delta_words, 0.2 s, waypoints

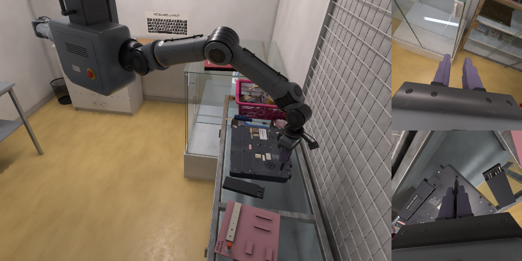R 367 674 713, 0 100 0, -70 0 -71, 9. L -383 593 1592, 74 67 3, 4 0 -100, 26. Base. Camera 1758, 1 60 80, 100 -2 0

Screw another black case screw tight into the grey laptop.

R down 1 tipaway 0 close 8 L right 0 B500500500
